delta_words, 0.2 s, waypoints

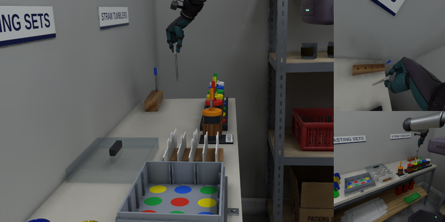R 28 148 1560, 0 100 0, -70 0 71, 1, tips 15 36 124, 16 58 125, 7 44 65, -10 41 59, -22 41 53. Base. Camera 385, -1 25 97, 100 5 0

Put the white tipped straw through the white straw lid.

R right 65 up 21 tipaway 0 close 1t500506499i501495498m500500500r500500500l500500500 B500500500
